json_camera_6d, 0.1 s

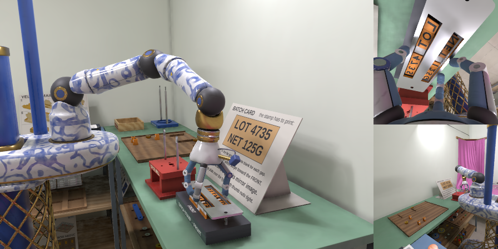R 46 188 867, -7 98 16, -95 -1 -31, 74, tips 0 -64 146, 23 28 145, -23 28 144. Base. Camera 422, -3 -98 -18
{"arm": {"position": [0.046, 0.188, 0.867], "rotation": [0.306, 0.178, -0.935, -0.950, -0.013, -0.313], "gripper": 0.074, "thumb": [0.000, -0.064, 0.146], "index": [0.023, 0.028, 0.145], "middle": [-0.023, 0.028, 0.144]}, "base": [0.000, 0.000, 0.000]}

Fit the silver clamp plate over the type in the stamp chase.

{"arm": {"position": [0.045, 0.189, 0.868], "rotation": [0.306, 0.186, -0.934, -0.950, -0.004, -0.312], "gripper": 0.059, "thumb": [0.000, -0.029, 0.143], "index": [0.013, 0.008, 0.139], "middle": [-0.013, 0.008, 0.138]}, "base": [0.000, 0.000, 0.000]}
